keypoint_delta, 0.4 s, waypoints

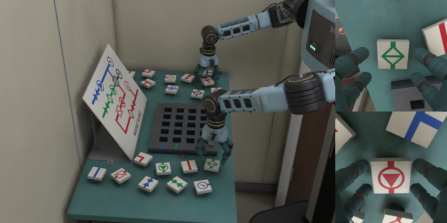R 174 993 1726, 0 100 1, 95 0 30, 53, tips 19 -35 131, 19 34 131, -19 34 131, -19 -34 131. L 150 959 1148, 0 100 0, -96 0 28, 53, tips 19 35 131, 19 -35 131, -19 -35 131, -19 35 131. Base. Camera 1808, 0 56 83, 100 1 0

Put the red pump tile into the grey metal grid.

R495475485521500506479500494t500506500i500492500m500492500r500508500 L500500499496500504504500500t500500500i500499500m500499500r500500501
